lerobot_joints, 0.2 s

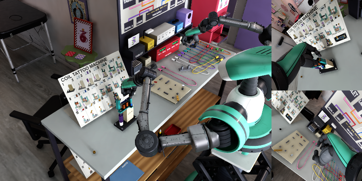R joints -16 115 46 111 103 -68 30, 476 -263 1199, 0 1 -100, 98 18 0, 5, tips 18 33 106, 18 62 108, 7 43 74, -10 40 66, -21 39 60. L joints 77 49 -54 110 50 -95 57, 545 194 1084, 4 1 -100, -99 -17 -4, 0, tips 3 -37 125, 27 -56 126, 7 -44 75, -10 -41 67, -21 -40 60. Torso joints 274. Base. Camera -125 922 1950, 50 -58 -65, -76 -65 0
{"right_j1.pos": -16.3, "right_j2.pos": 115.3, "right_j3.pos": 45.8, "right_j4.pos": 110.9, "right_j5.pos": 102.8, "right_j6.pos": -67.5, "right_j7.pos": 29.8, "right_grip.pos": 5, "right_thumb_x.pos": 17.6, "right_thumb_y.pos": 32.8, "right_thumb_z.pos": 105.9, "right_index_x.pos": 18.2, "right_index_y.pos": 61.5, "right_index_z.pos": 107.6, "right_middle_x.pos": 6.6, "right_middle_y.pos": 43.2, "right_middle_z.pos": 73.8, "right_ring_x.pos": -10.0, "right_ring_y.pos": 40.0, "right_ring_z.pos": 65.9, "right_little_x.pos": -21.4, "right_little_y.pos": 39.0, "right_little_z.pos": 59.7, "left_j1.pos": 76.8, "left_j2.pos": 48.5, "left_j3.pos": -54.2, "left_j4.pos": 110.1, "left_j5.pos": 49.8, "left_j6.pos": -95.1, "left_j7.pos": 56.7, "left_grip.pos": 0, "left_thumb_x.pos": 3.3, "left_thumb_y.pos": -37.4, "left_thumb_z.pos": 124.6, "left_index_x.pos": 27.3, "left_index_y.pos": -56.0, "left_index_z.pos": 125.6, "left_middle_x.pos": 6.7, "left_middle_y.pos": -44.4, "left_middle_z.pos": 74.8, "left_ring_x.pos": -9.6, "left_ring_y.pos": -41.0, "left_ring_z.pos": 66.9, "left_little_x.pos": -20.7, "left_little_y.pos": -39.9, "left_little_z.pos": 60.3, "t1.pos": 273.8, "forward.pos": 0.0, "left.pos": 0.0, "turn_left.pos": 0.0}

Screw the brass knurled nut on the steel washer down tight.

{"right_j1.pos": -16.3, "right_j2.pos": 115.2, "right_j3.pos": 45.8, "right_j4.pos": 110.9, "right_j5.pos": 102.7, "right_j6.pos": -67.6, "right_j7.pos": 29.8, "right_grip.pos": 5, "right_thumb_x.pos": 17.6, "right_thumb_y.pos": 32.4, "right_thumb_z.pos": 106.4, "right_index_x.pos": 17.9, "right_index_y.pos": 61.4, "right_index_z.pos": 108.0, "right_middle_x.pos": 6.6, "right_middle_y.pos": 43.7, "right_middle_z.pos": 73.6, "right_ring_x.pos": -10.1, "right_ring_y.pos": 40.6, "right_ring_z.pos": 65.0, "right_little_x.pos": -20.8, "right_little_y.pos": 39.0, "right_little_z.pos": 59.1, "left_j1.pos": 76.8, "left_j2.pos": 48.5, "left_j3.pos": -54.2, "left_j4.pos": 110.1, "left_j5.pos": 49.8, "left_j6.pos": -95.1, "left_j7.pos": 56.7, "left_grip.pos": 5, "left_thumb_x.pos": 6.9, "left_thumb_y.pos": -31.9, "left_thumb_z.pos": 124.6, "left_index_x.pos": 23.1, "left_index_y.pos": -62.0, "left_index_z.pos": 125.6, "left_middle_x.pos": 6.7, "left_middle_y.pos": -44.4, "left_middle_z.pos": 74.8, "left_ring_x.pos": -9.6, "left_ring_y.pos": -41.0, "left_ring_z.pos": 66.5, "left_little_x.pos": -21.3, "left_little_y.pos": -39.9, "left_little_z.pos": 59.5, "t1.pos": 273.8, "forward.pos": 0.0, "left.pos": 0.0, "turn_left.pos": 0.0}
